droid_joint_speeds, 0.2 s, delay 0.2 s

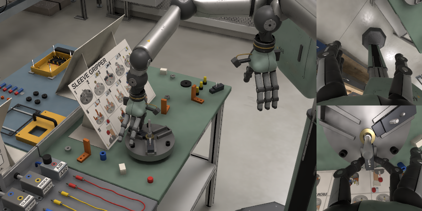R joints 92 21 -116 70 -65 9 90, 632 -169 79, 3 1 -100, 63 78 3, 22, tips 0 -20 145, 23 95 135, 0 20 147, -23 99 132. L joints 134 38 -87 140 -80 45 -73, 311 130 399, 0 0 -100, 0 -100 0, 126, tips 0 76 145, 23 -74 147, 0 -74 147, -23 -74 147. Torso joints 832. Base. Camera 852 1096 1119, -19 -79 -59, -97 24 -1

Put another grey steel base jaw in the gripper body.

[0.00, 0.00, 0.00, 0.00, 0.00, 0.00, 0.00, 0.71, 0.000, 0.000, 0.000, 0.000, 0.005, 0.000, 0.000, 0.006, -0.001, 0.000, 0.000, 0.000, 0.00, 0.00, 0.00, 0.00, 0.00, 0.00, 0.00, 0.00, 0.000, 0.000, 0.000, 0.000, 0.000, 0.000, 0.000, 0.000, 0.000, 0.000, 0.000, 0.000, 0.000, 0.000, 0.000, 0.00]
